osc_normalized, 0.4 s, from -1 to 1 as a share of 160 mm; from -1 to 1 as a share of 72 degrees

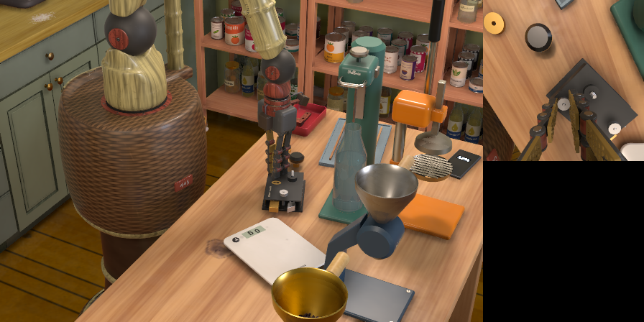R 388 145 55, 0 0 -100, 99 -12 0, 18. Camera 1482 -1096 1116, -59 61 -53, 72 70 -1

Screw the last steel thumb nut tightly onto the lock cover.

[0.000, 0.000, -0.001, 0.003, -0.004, -0.105, 0.81]
